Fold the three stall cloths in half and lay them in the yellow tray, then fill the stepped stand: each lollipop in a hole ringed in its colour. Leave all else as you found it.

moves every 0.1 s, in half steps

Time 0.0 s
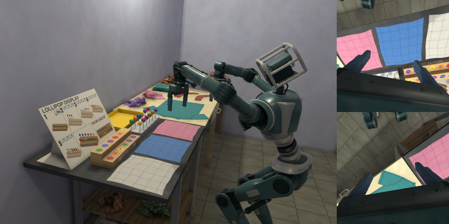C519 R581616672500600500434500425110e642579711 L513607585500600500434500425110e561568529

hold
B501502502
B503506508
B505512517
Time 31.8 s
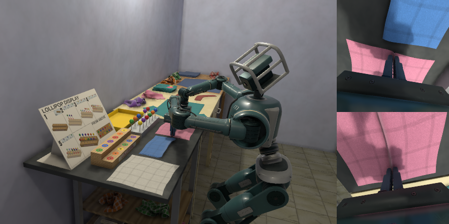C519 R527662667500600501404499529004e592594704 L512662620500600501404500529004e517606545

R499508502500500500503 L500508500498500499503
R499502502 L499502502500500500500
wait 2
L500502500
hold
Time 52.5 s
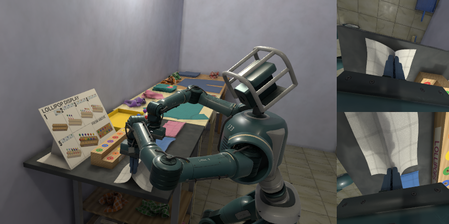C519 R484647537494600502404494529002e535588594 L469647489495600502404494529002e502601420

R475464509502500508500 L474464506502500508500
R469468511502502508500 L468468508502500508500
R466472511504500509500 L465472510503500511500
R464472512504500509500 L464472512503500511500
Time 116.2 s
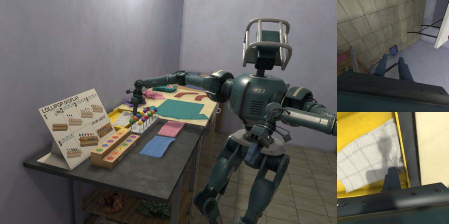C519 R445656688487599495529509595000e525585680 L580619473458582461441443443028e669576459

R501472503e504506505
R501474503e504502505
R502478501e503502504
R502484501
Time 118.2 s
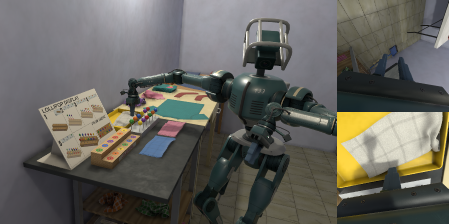C519 R445652663500600500529500596000e518582675 L580619473458582461441443443028e669576459

R497532476501500498500
R497532485
R499526490
R499518493
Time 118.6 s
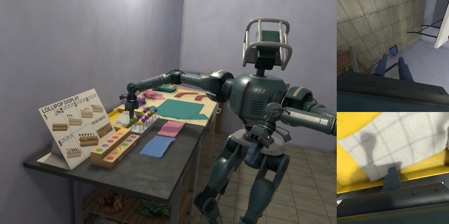C519 R444658659501600500529500596000e515582672 L580619473458582461441443443028e669576459

R500510496
hold
hold
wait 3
R500504500
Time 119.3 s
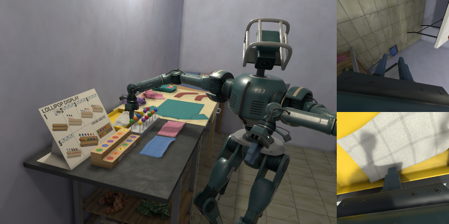C519 R444659659500600500529500596000e515582672 L580619473458582461441443443028e669576459

R500508500
R500510500
R499508502
R499506502
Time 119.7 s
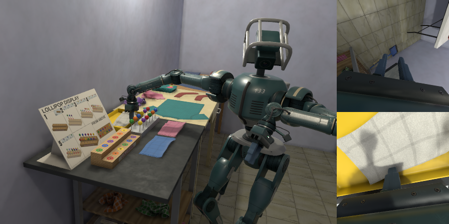C519 R444661659500600500529500596000e514582671 L580619473458582461441443443028e669576459

R500504500
R497504496
R494502494
R493502492
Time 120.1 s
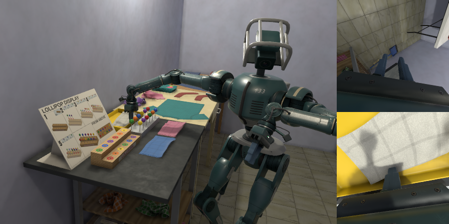C519 R444661658500600500529500596000e514581671 L580619473458582461441443443028e669576459

R491504488
R489502487
R489502487
R487502486
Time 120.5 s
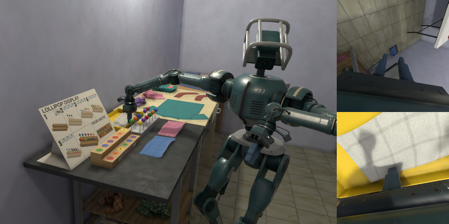C519 R441661656500600500529500596000e511581668 L580619473458582461441443443028e669576459

R487502486
R487502486
R487502486
R489502487
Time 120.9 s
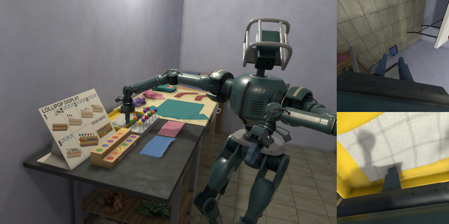C519 R439661653500600500529500596000e509581665 L580619473458582461441443443028e669576459

R490502485
R489502487
R489502487
hold
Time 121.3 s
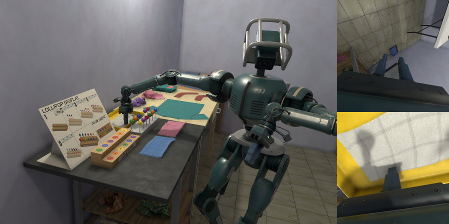C519 R436661650500600500529500596000e506581662 L580619473458582461441443443028e669576459

hold
hold
hold
R500492500
R499480502
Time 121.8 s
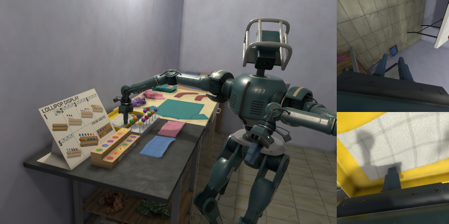C519 R436659650500600500529500596000e506581662 L580619473458582461441443443028e669576459

R499466506
R499458511
R497458519
R496462525
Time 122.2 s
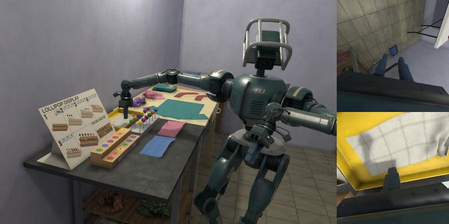C519 R436651653500600500529500596000e508580664 L580619473458582461441443443028e669576459

R496468528
R496472523
R497478519
R498486512
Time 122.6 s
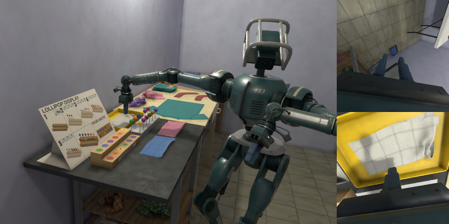C519 R435645658500600500529500596000e509579665 L580619473458582461441443443028e669576459

R499494506
hold
hold
R502500508
R506502519499500502500
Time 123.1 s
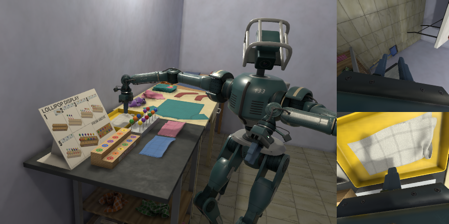C519 R435645659500600500529500596000e509579665 L580619473458582461441443443028e669576459

R508504532
R510506540
R513506543502500501500
R513506543501500503500
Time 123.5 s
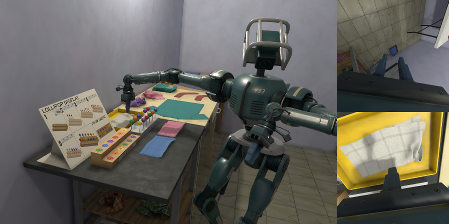C519 R437646667499600500529500596000e512580669 L580619473458582461441443443028e669576459

R511504542501500503500
R513506543
R513506543
R513506543501500503500
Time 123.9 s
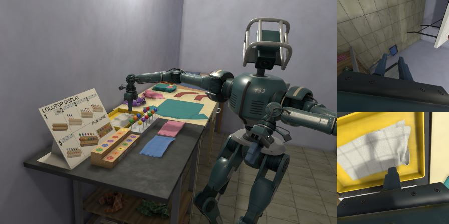C519 R440647676498600500529500596000e515581672 L580619473458582461441443443028e669576459

R512508541
R511512538
R509524530
R506534522
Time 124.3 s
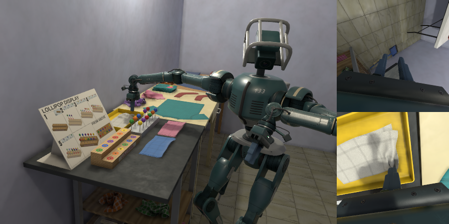C519 R442650684497600501529500596000e517582674 L580619473458582461441443443028e669576459

R506536515
R506532510
R505524507
R504516505
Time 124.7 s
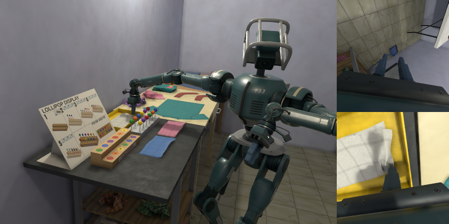C519 R444657687497600501529500596000e516582673 L580619473458582461441443443028e669576459

R501508503
hold
R500500500
hold
hold
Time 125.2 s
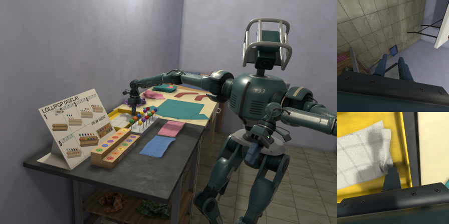C519 R444658687497600501529500596000e516582673 L580619473458582461441443443028e669576459

R500506500
R501510503
R501510503
R499508502
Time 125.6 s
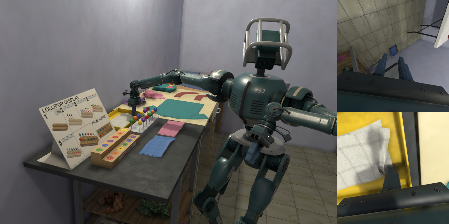C519 R444660688497600501529500596000e516582673 L580619473458582461441443443028e669576459

R500506500
R500504500
R500504500
R500504500
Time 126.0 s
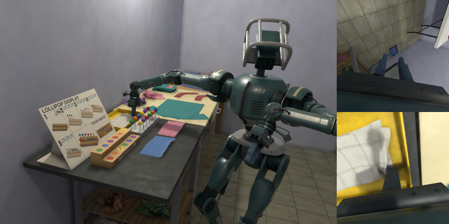C519 R444660688497600501529500596000e515582672 L580619473458582461441443443028e669576459

R500504500
hold
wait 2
R500488500500500500510
R500472500500500500511
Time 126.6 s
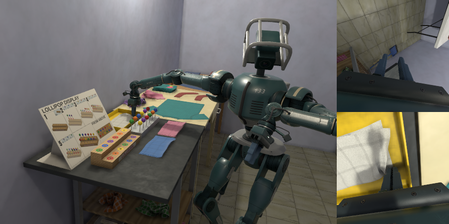C519 R444659688497600501529500596008e516582673 L580619473459582461441443443028e669576459

R502452496
R503438490500500500506
R503434481
R504436475501500498506
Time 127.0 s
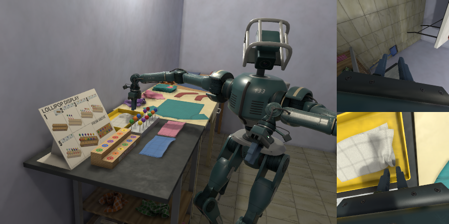C519 R444645685497600501529500596021e520582677 L580619473459582461441443443028e669576459

R505438471499500497500
R505440466499500497505
R505446471500500496500
R504454475
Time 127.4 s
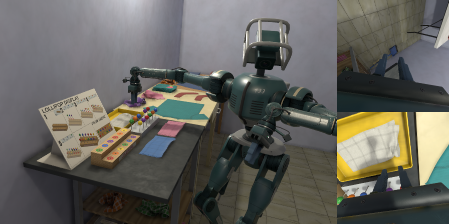C519 R445633678499600501529500596028e521581678 L580619473458582461441443443028e669576459

R502466480
R503476486
R501488494
R501498498498500499503
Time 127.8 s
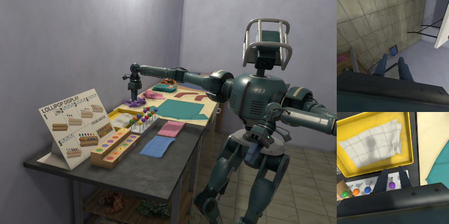C519 R446628676499600500529500596028e521581678 L580619473458582461441443443028e669576459

hold
hold
hold
hold
R510500485
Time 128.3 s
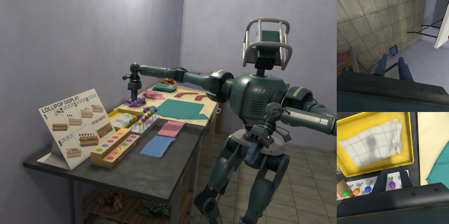C519 R446628675499600500529500596031e521581677 L580619473458582461441443443028e669576459

R523500467e520510513
R537502449e528514520
R546502436501500498503e530510521
R552502430501500498500e529510518
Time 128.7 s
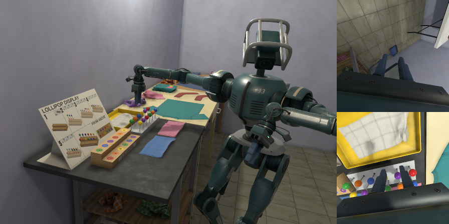C519 R455629663500600501529500596034e526583682 L580619473458582461441443443028e669576459

R553502428
R553504428
R553504428
R552502426
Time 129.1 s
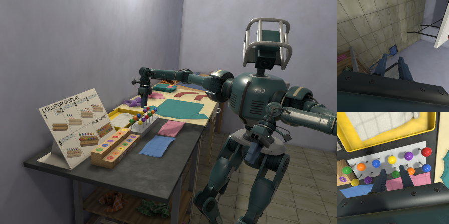C519 R466629648499600501529500596034e531584684 L580619473459582461441443443028e669576459

R551502428500500500504e505502503
R551502428e500504500
R551504428499500497505e495506497
R553508428499500497500
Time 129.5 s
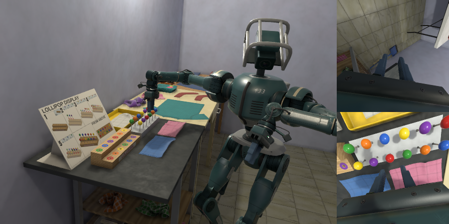C519 R478630632500600501529499596039e531585684 L580619473458582461441443443028e669576459

R552514430
R550524434498500499500
R550536438497500501500
R549548444496500500500
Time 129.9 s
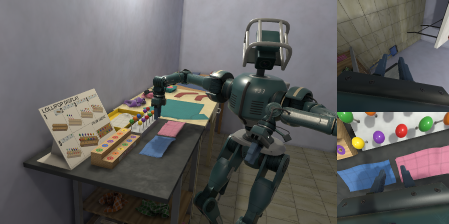C519 R489637618499600500529501596039e528583683 L580619473459582461441443443028e669576459

R546556450496500500500
R542560452495500502500
R537562457
R527564471497500501500
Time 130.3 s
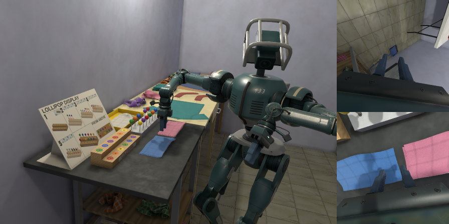C519 R498650608499600497529503596039e524582680 L580619473458582461441443443028e669576459

R515562485
R506548494
R501534498
R500518500
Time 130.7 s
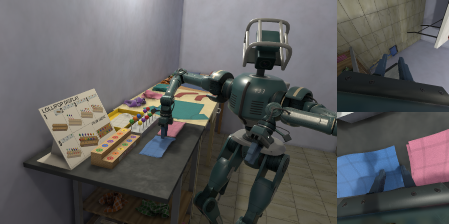C519 R500660607499600497529504596039e521581677 L580619473458582461441443443028e669576459

hold
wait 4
R499498502
hold
hold
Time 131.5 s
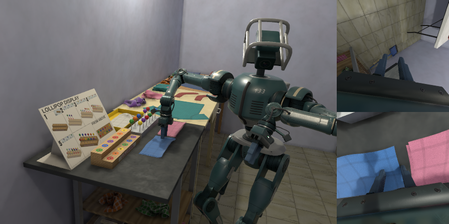C519 R499660607499600496529504596039e521581677 L580619473458582461441443443028e669576459

hold
R500504500
R501512503
R502518505
R501518503
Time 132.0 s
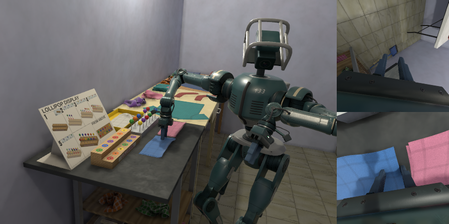C519 R500662607499600496529504596039e521581677 L580619473458582461441443443028e669576459

R502516501
hold
R502514501
R502512501
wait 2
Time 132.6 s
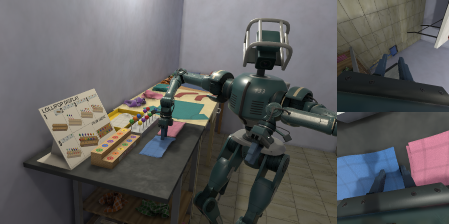C519 R500662607498600496529504596039e521581677 L580619473458582461441443443028e669576459

R500510500500500500497
hold
R501510498500500500496
R499510497
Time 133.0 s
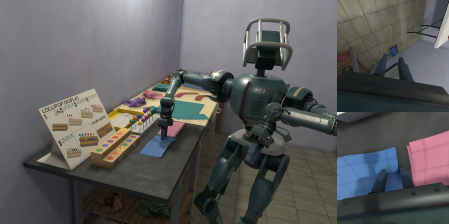C519 R499662607498600496529505596033e521581677 L580619473458582461441443443028e669576459

R499508497498500499496
hold
R499510497500500500496
R498508495
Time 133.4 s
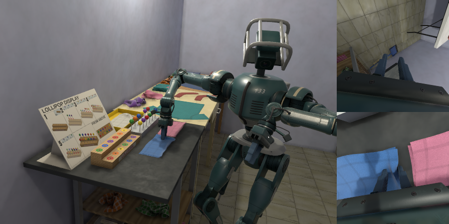C519 R499662606498600495529505596026e520581677 L580619473458582461441443443028e669576459

R498508495498500499497
hold
R498510495497500501494
R498508495
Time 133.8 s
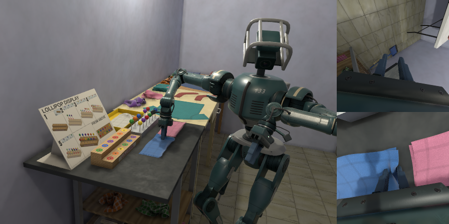C519 R499662606498600494529506595021e520581677 L580619473458582461441443443028e669576459

R498508495497500501494
R498508492
R497508494497500501496
R497508494
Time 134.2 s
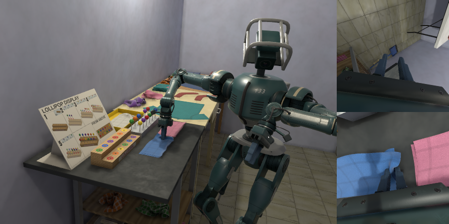C519 R499662605498600492529508595014e520581677 L580619473458582461441443443028e669576459

R497508494495500502493
R496508491489500503493
R497508496492500502500
R497508496495500502500
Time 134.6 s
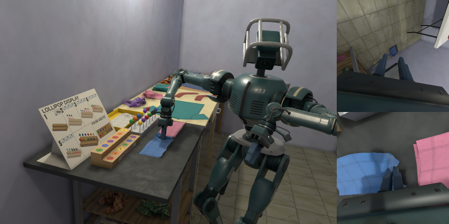C519 R499662604496599487529514595006e522581678 L580619473458582461441443443028e669576459

hold
hold
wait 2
R497510496500500500497
Re493494496
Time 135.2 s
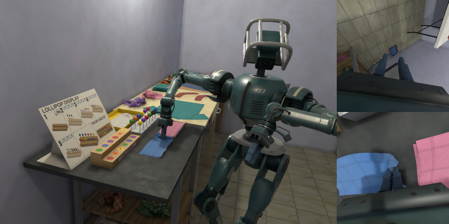C519 R499662604496599487529513595003e522581678 L580619473458582461441443443028e669576459

hold
Re494486494
Re496490495
R499508497499500502507
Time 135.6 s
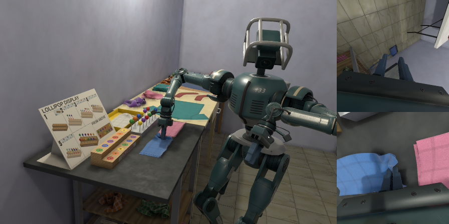C519 R498662604496599487529514595004e522581678 L580619473458582461441443443028e669576459

hold
R499508497498500499500
Re490490492
Re490486490
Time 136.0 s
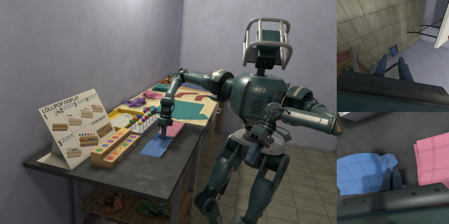C519 R498662604496599487529514595004e522580678 L580619473458582461441443443028e669576459

Re490488490
Re491492491
Re491492491
Re491492491
Re491492491
Re491492491
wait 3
Re490488490
Re490488490
R498504495
R499492493
R498472492
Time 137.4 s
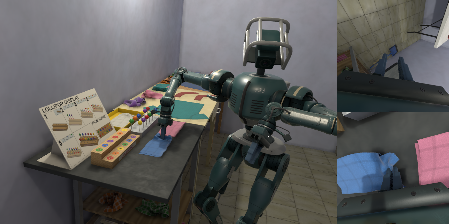C519 R498660603496599486529514595003e522580678 L580619473459582461441443443028e669576459

R497452494502500501500
R496440495504500500500
R494436494506500501500
R493438496506498501500
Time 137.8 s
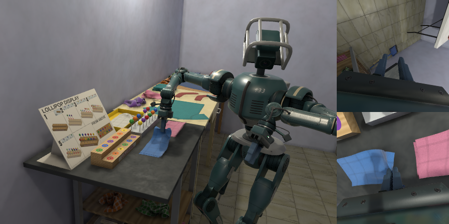C519 R497647602495599489529512595003e522579678 L580619473458582461441443443028e669576459

R493438496504498500500
R493438496504500500500
R493438496506502501500
R493438496506500501500
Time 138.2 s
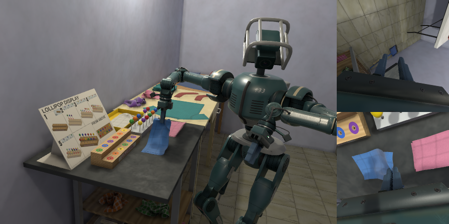C519 R496633601494600493529508595003e521579677 L580619473458582461441443443028e669576459

R493438496507500499500
R493436496
R492438498504500500500
R491438500506500501500e479496480
